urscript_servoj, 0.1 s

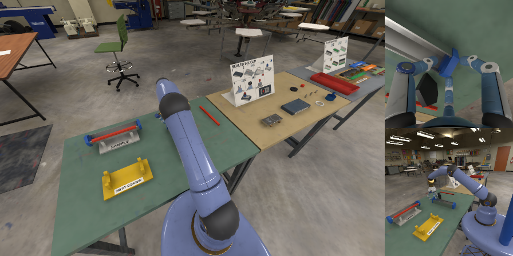R joints -1 50 -14 64 11 69 -14, 640 -69 914, -3 -1 -100, 100 2 -3, 49, tips 0 -33 147, 28 16 146, -28 17 146. Torso joints 504. Base. Camera 11 113 1529, 61 -33 -72, -48 -88 0
servoj([-0.0188, 0.8693, -0.2512, 1.1105, 0.1858, 1.2085, -0.2410])
rq_move(167)
set_thumb([0.000, -0.033, 0.147])
set_index([0.028, 0.016, 0.146])
set_middle([-0.028, 0.017, 0.146])
set_torso([0.504])
set_base([0.000, 0.000, 0.0000])

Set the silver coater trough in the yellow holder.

servoj([-0.0068, 0.7726, -0.2180, 1.1729, 0.1467, 1.2307, -0.4016])
rq_move(126)
set_thumb([0.000, -0.046, 0.147])
set_index([0.040, 0.023, 0.146])
set_middle([-0.040, 0.024, 0.146])
